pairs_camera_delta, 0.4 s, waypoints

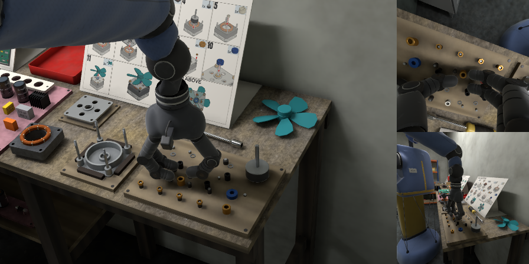R -33 85 1112, 7 79 61, -97 -8 21, 19, tips 0 -22 158, 15 20 160, -15 20 160. Camera 766, -7 -78 -62

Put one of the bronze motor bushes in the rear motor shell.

position x=+1 y=+3 z=+4 rotation rx=+0.1 ry=+0.1 rz=+0.2 grip=+1 thumb thumb_x=+0 thumb_y=+0 thumb_z=+0 index index_x=+0 index_y=+0 index_z=+0 middle middle_x=+0 middle_y=+0 middle_z=+0
